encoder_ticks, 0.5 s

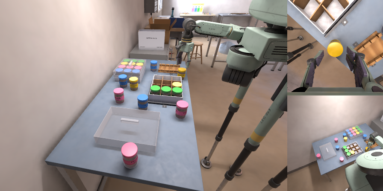R joints 117 102 -72 123 -70 99 -37, 453 -300 120, 0 0 -100, 73 -69 0, 66. Torso joints 598. Base. Camera 526 656 506, 18 -80 -58, -98 -21 -1
3376,3206,1232,3448,1254,3169,1628,66,598,0,0,2048

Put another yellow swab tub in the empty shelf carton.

3377,3188,1200,3466,1221,3149,1632,66,598,0,0,2048
